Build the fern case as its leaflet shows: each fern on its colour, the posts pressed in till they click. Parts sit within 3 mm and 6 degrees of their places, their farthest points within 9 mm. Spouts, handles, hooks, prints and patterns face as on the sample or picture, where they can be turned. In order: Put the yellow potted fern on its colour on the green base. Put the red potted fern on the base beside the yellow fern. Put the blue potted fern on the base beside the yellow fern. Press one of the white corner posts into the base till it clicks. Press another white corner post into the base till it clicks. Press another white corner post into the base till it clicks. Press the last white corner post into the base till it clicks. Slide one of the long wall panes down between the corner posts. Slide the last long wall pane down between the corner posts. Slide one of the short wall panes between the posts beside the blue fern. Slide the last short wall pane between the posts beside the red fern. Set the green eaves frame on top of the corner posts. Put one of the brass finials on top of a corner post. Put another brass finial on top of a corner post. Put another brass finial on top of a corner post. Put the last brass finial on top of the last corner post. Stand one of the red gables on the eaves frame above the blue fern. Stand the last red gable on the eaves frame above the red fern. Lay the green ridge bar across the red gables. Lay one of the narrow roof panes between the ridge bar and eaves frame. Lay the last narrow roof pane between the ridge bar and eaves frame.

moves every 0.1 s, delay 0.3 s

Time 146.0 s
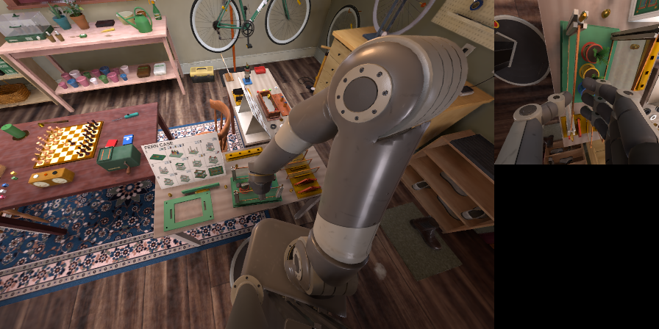C559 R513690330505598519484482597016t500480675i530518678m500519678r470519678e539532290 E516558

R534488534498498501500t500499500i500501500m500499500r500501500e526503502
R537492536499498501500t500504499i500498500m500498500r500498500e529506507
R537493537499497501500t500508497i500496499m500496499r500496499
R536496536499497500500t500511496i500494498m500494498r500494498
R536500537499498500500t500497501i500501500m500501500r500501500
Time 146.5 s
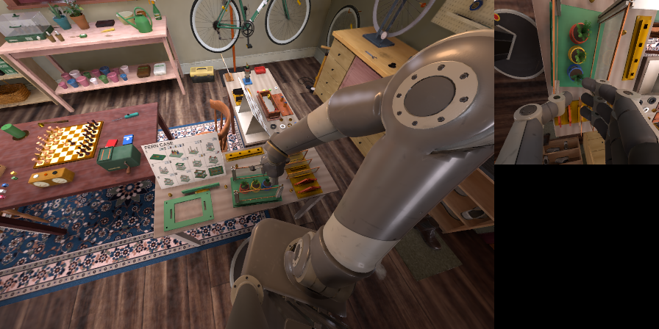C559 R527680344503599516481484597014t500481675i530518677m500518678r470518677e553530284 E516558

R536504537499498501500t500494503i500503501m500502501r500502501
R537506536499498501500r500502502
R536509535499498500500i500501501
R535512535500498500500
R534515536500498500500
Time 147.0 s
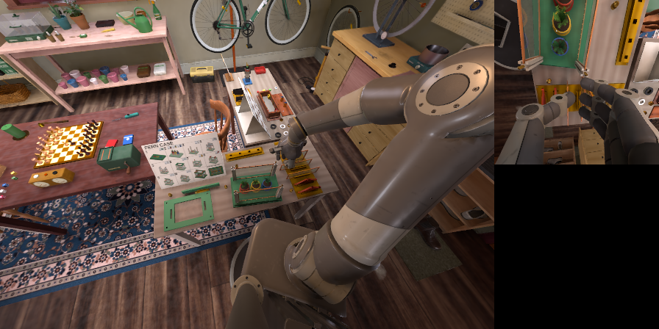C559 R547679365500599514477487596009t500484674i530516677m500516677r470516677e569537292 E516558

R534516534499498501500e526530520
R531517531499498501500e523530519
R526518525e517526517
R514517515500499500500
R505514506
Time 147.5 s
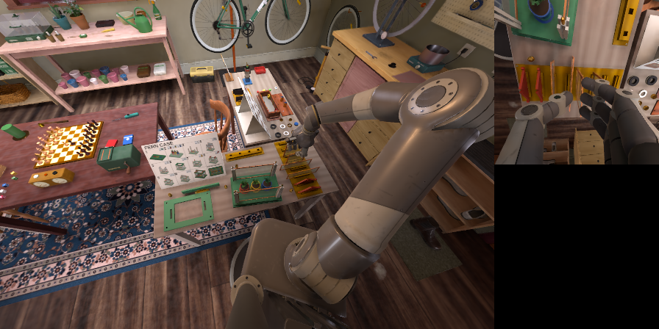C559 R567686384498599511474489596012t500481676i530517678m500517678r470517678e584552304 E516558

R501508502
hold
hold
hold
hold
